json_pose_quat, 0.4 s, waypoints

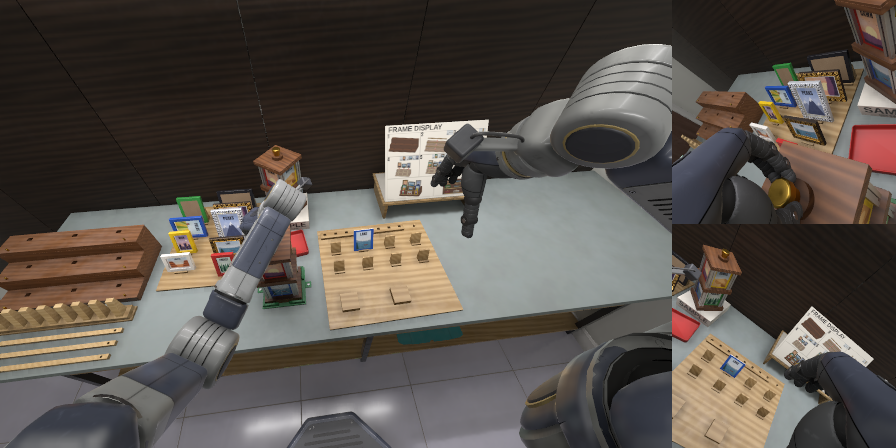R 401 -241 567, 0 0 -100, 100 0 0, 96, tips 15 -12 123, 21 106 124, 4 106 125, -13 107 122, -28 104 102. L 590 122 299, 0 -1 -100, -62 -78 0, 19, tips 16 -33 123, 23 -66 125, 7 -69 125, -10 -42 56, -22 -42 51. Base. Head -7 48. Camera 113 -13 870, 66 -8 -75, -12 -99 0
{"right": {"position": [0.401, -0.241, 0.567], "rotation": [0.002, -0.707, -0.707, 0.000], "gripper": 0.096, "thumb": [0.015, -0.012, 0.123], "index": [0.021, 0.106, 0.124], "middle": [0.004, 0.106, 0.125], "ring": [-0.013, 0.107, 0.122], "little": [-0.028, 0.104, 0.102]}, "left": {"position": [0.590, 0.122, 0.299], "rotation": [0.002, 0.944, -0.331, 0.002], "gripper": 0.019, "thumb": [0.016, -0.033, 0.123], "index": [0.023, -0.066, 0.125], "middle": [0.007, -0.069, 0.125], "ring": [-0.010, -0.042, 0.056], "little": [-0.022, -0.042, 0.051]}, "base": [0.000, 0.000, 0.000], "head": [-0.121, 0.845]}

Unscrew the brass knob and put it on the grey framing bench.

{"right": {"position": [0.400, -0.240, 0.567], "rotation": [0.001, -0.707, -0.707, 0.000]}, "left": {"position": [0.587, 0.123, 0.300], "rotation": [-0.002, 0.994, -0.109, 0.003], "gripper": 0.005, "thumb": [0.016, -0.058, 0.113], "index": [0.021, -0.053, 0.121], "middle": [0.006, -0.052, 0.118], "ring": [-0.010, -0.044, 0.055], "little": [-0.021, -0.041, 0.051]}, "base": [0.000, 0.000, -0.001]}
